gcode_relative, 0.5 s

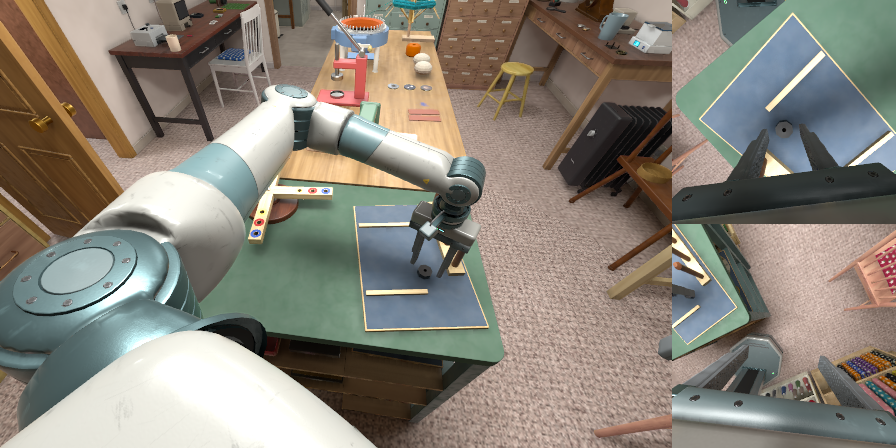R 467 -235 296, 0 0 -100, 0 -100 0, 128. L 561 149 57, 0 0 -100, -11 99 0, 56. Base. Head 41 48. Camera 116 52 646, 50 45 -74, 66 -75 0

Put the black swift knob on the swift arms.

T2 G91 G1 X0.3 Y0.9 Z-5.4 A0.0 B0.0 C-0.5 S56.5
